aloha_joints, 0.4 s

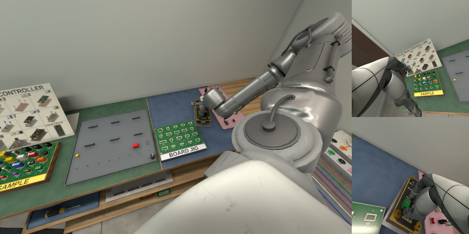R joints 67 99 -122 131 10 -57 131, 441 -516 73, 1 -1 -100, 74 -67 2, 19, tips 14 26 135, 16 76 136, 7 47 77, -11 43 71. L joints 52 73 -16 127 73 -99 54, 579 345 417, 0 0 -100, -100 0 0, 104, tips 9 10 133, 25 -112 135, 6 -113 135, -11 -113 131. Torso joints 825. Base. Head -39 48. Camera 115 -50 641, 51 -42 -75, -63 -77 0
[0.900, 1.282, -0.284, 2.208, 1.273, -1.732, 0.942, 1.00, 0.009, 0.010, 0.133, 0.025, -0.112, 0.135, 0.006, -0.113, 0.135, -0.011, -0.113, 0.131, 1.177, 1.731, -2.133, 2.281, 0.177, -0.991, 2.293, 0.18, 0.014, 0.026, 0.135, 0.016, 0.076, 0.136, 0.007, 0.047, 0.077, -0.011, 0.043, 0.071, 0.825, 0.000, 0.000, 0.000, -0.686, 0.844]

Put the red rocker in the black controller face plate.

[0.900, 1.281, -0.286, 2.207, 1.272, -1.732, 0.941, 1.00, 0.009, 0.010, 0.133, 0.025, -0.112, 0.135, 0.006, -0.113, 0.135, -0.011, -0.113, 0.131, 1.224, 1.748, -2.100, 2.302, 0.220, -0.952, 2.172, 0.18, 0.015, 0.027, 0.135, 0.016, 0.075, 0.136, 0.007, 0.047, 0.080, -0.011, 0.043, 0.071, 0.825, 0.000, 0.000, 0.000, -0.684, 0.844]
